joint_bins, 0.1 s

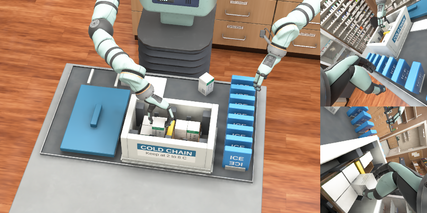R joints 83 20 -48 50 105 -75 -40, 643 23 150, 35 -1 -94, -2 100 -1, 37, tips 13 14 105, 17 63 105, 3 63 106. L joints 31 98 -19 115 113 -65 26, 449 356 200, -1 0 -100, -91 42 0, 48, tips 13 -9 105, 18 -69 106, 4 -70 106. Torso joints 277. Base. Camera 1768 199 1579, -64 -10 -76, -15 99 0

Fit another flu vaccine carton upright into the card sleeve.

128 128 128 128 128 128 128 69 128 128 128 128 128 128 128 128 128 128 128 128 128 128 128 128 151 128 128 128 128 128 128 128 128 128 128 128 128 128
